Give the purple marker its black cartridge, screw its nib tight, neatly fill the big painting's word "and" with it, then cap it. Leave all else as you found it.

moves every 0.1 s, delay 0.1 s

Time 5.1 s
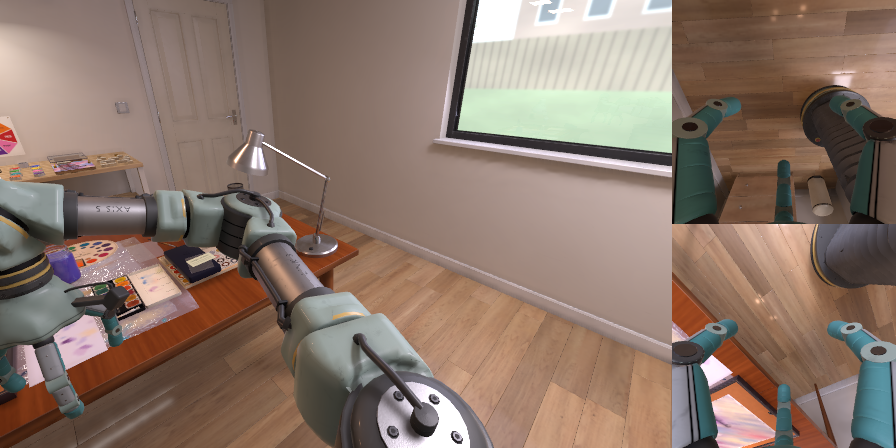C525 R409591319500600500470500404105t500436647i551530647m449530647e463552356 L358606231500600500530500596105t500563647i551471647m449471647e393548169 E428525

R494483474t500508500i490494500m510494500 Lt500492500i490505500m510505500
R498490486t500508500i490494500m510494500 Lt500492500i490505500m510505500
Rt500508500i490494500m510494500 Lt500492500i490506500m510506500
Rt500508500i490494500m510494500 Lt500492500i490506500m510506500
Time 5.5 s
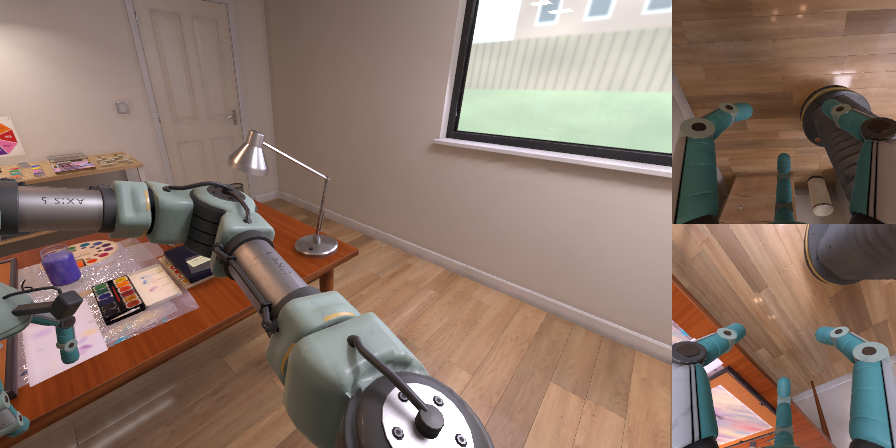C525 R406587311500600500470500405083t500445647i540523647m460523647e459549353 L358607231500600500530500596083t500555647i541476647m459476647e393548169 E428525

Rt500509500i489494500m511494500 Lt500492500i489506500m511506500
Rt500512500i489494500m511494500 Lt500489500i495503500m505503500
Rt500512500i489494500m511494500 Lt500488500i495503500m505503500
Rt500512500i495497500m505497500 Lt500487500
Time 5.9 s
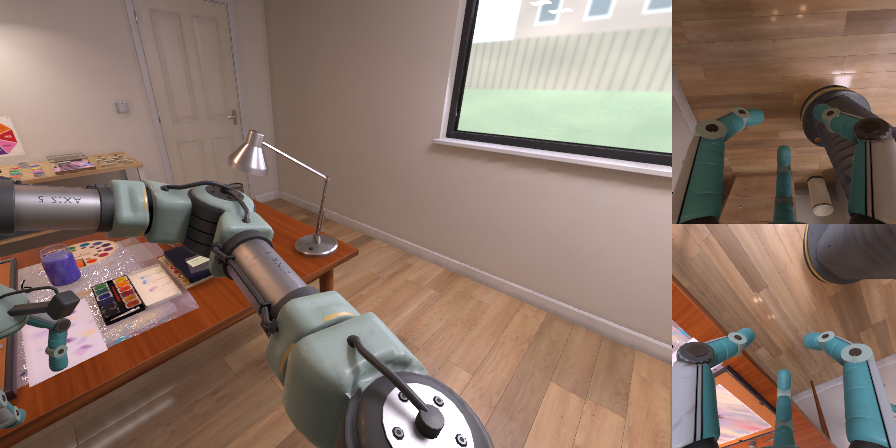C525 R406586311500600500470500404056t500457647i528516647m472516647e458549353 L358606231500600500530500596059t500544647i529483647m471483647e393548169 E428525

R501498499t500512500i495497500m505497500 L502498499t500497499i494503498m506504498
Rt500512500 L502497499t500489496i484509493m516509493
Rt500506498i489494496m511494496 Lt500496499i496502499m504502499
Rt500503500i499499500m501499500 Lt500490498i492505497m508505497
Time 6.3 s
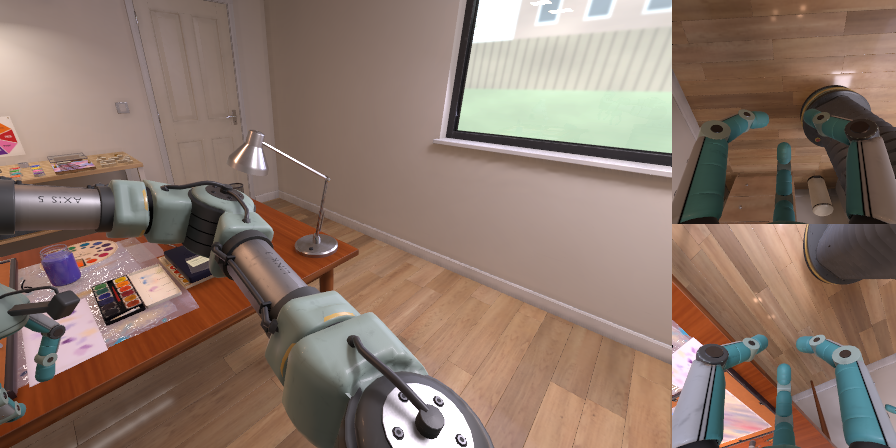C525 R406586311500600500470500404034t500473647i521512647m479512647e458549353 L359606231500600500530500596039t500532646i521487645m479488645e393547169 E428525

Rt500502500 Lt500502502i506497503m494497503
Ri504502501m496502501 L501499499i508496503m492495503
hold
hold
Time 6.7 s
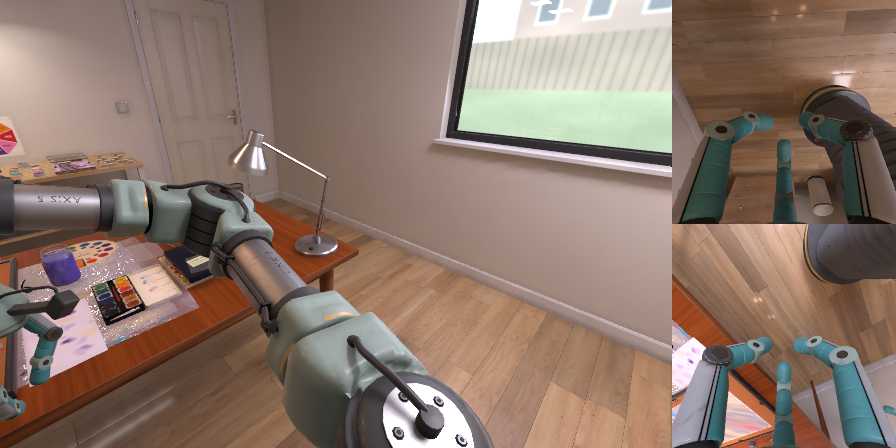C525 R406586311500600500470500404029t500477646i519511647m481511647e458549353 L359606231500600500530500596040t500530646i523487646m477487646e393547169 E428525

L501500501501501500500m498499500
L502501503502503501500
L503503507503506502500
L504505511504509502500e500502502
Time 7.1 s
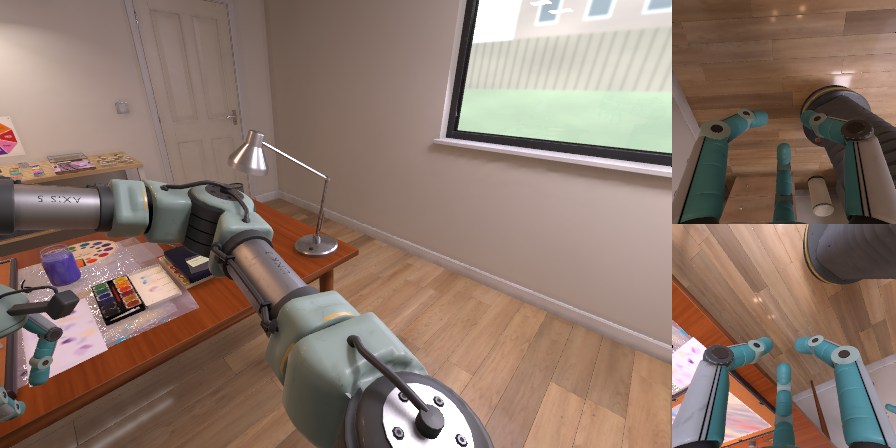C525 R406586310500600500470500404030t500477646i520511646m480511646e458549353 L359606231500600500530500595044t500530647i526485647m474485646e393548169 E428525

L505508515506511502500e499503504
L507510519508514503500e499504502
L509511523510516504500e499505501
L512512526512518504500e499505500
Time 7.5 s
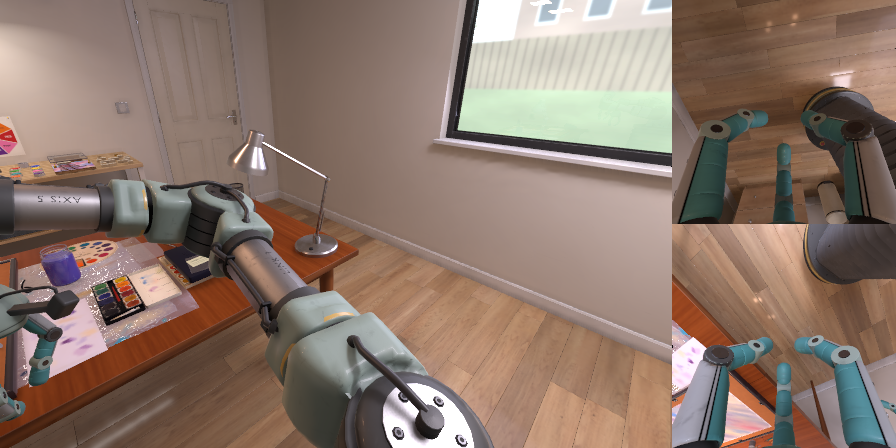C525 R406586310500600500470500404030t500477646i520511646m480511646e458549353 L359609236498600506541495591045t500530647i526485647m474485646e393548169 E428525

L514513528513520504500e499506500
L517513531515522504500e499508498
L520514532517523505500e499509496
L523513533519524505500e499510495
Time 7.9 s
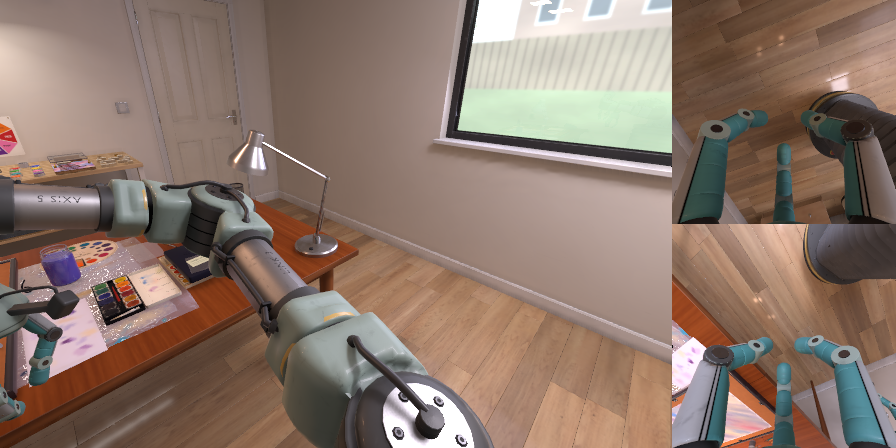C525 R406586310500600500470500404030t500477646i520511646m480511646e458549353 L363613245496598520559486579045t500530647i526485647m474485646e393549168 E428525

L526512533521524506500e499511494
L529509533522524506500e500510491
L532507533524524506500e500510491
L535503531525523506500e500511491
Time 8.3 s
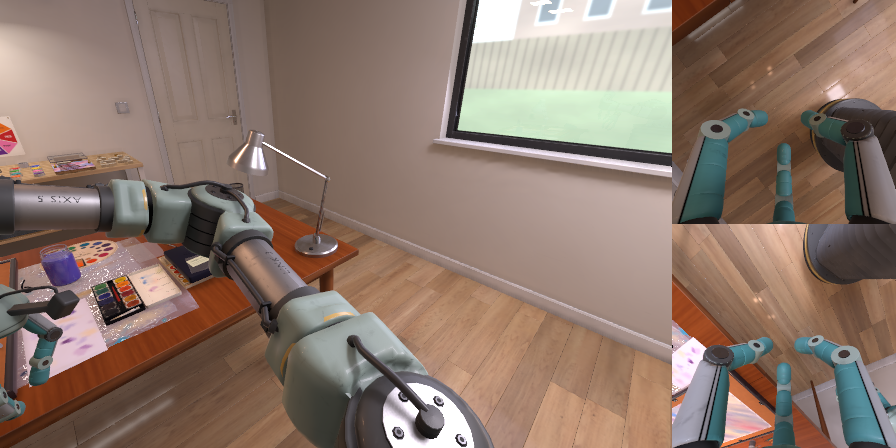C525 R406586311500600500470500404030t500477646i520511646m480511646e458549353 L370617256498591541579476557045t500530647i526485647m474485646e393552166 E428525

L536500529527521506500e500512490
L537496527528519507500e500514490
L538493524528516507500e501511488
L537489520529514507500e501512489
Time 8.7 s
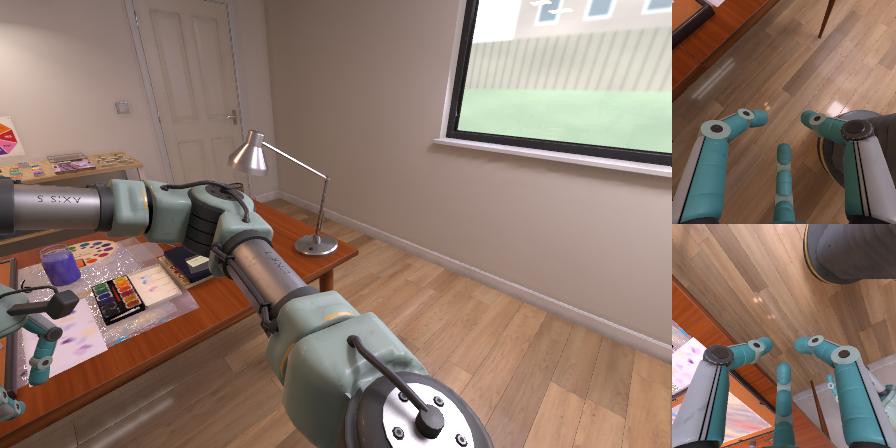C525 R406586310500600500470500404030t500477646i520511646m480511646e458549353 L381618267505577564591470529045t500530647i526485647m474485646e393555163 E428525

L535486516528511507500e501514489
L531482511528509508500e502514486
L528481507527506508500e502514486
L524481502526503509500e501515486
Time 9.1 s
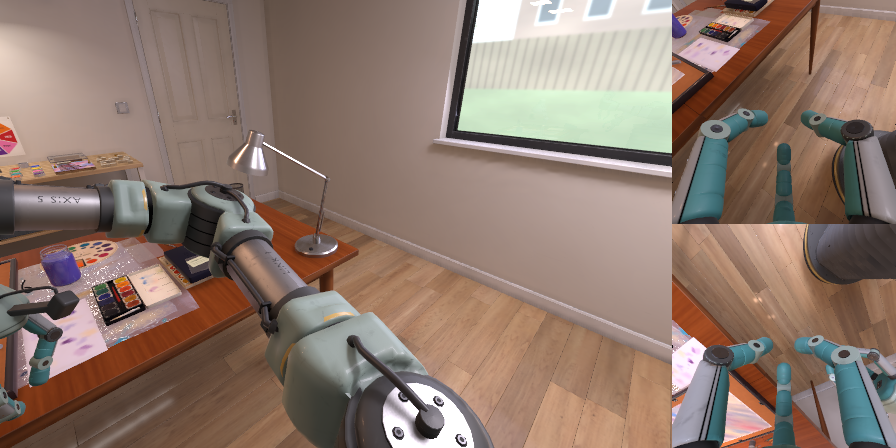C525 R406586310500600500470500404030t500477646i520511646m480511646e458549353 L392614274509555583596473507045t500530647i526485647m474485646e393557159 E428525

Re498500499 L520479499525501509500e503514486
L516480495523498509500e503515485
L513481493521497509500
L511482491519495509500
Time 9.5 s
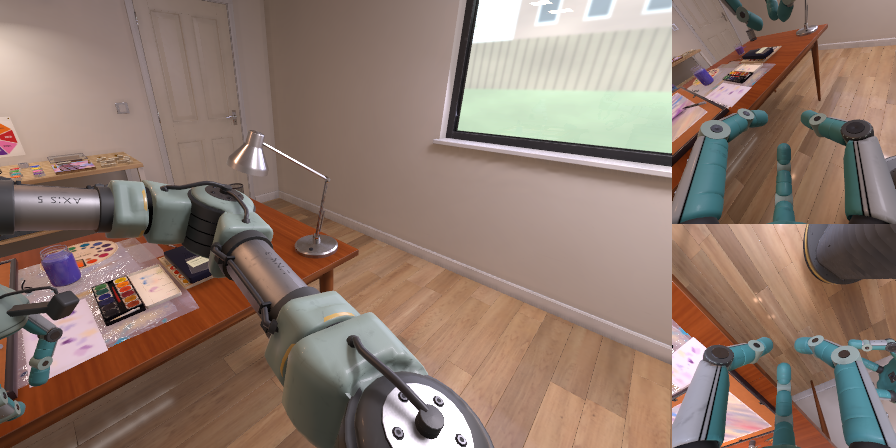C525 R406586311500600500470500404030t500477646i520511646m480511646e458549353 L398608274507532595598482499045t500530647i526485647m474485646e394559155 E428525

L507483489517494509500
L505485488515493508500
L503486488513493507500e502510490
L502488488510494506500e503508492
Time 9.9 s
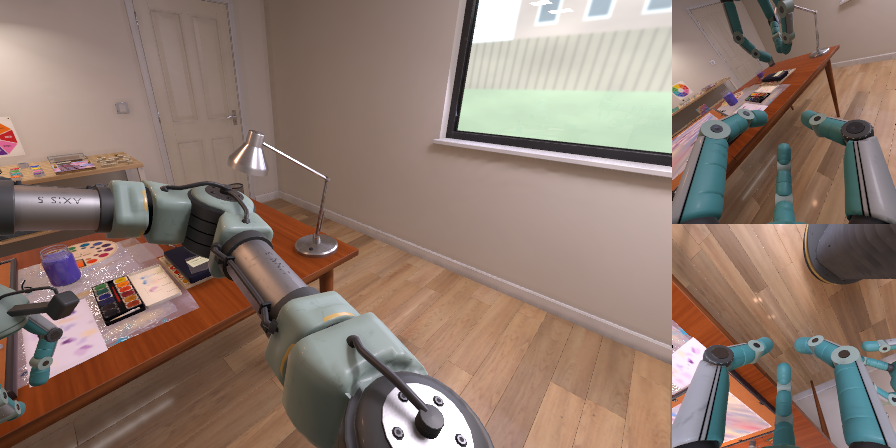C525 R406586311500600500470500404030t500477646i520511646m480511646e458549353 L400602272499513599600492502045t500530647i526485647m474485646e395563150 E428525

L501490490508494506500e501503494
L501492491506495505500e502505496
L501494493505496504500e501503496
L501495495
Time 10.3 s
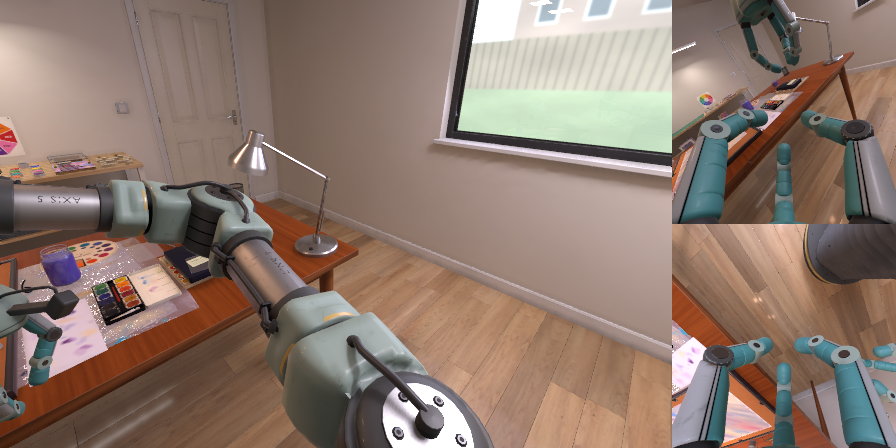C525 R406586311500600500470500404030t500477646i520511646m480511646e458549353 L400598268491502600600499509045t500530647i526485647m474485646e396564147 E428525

hold
hold
hold
hold
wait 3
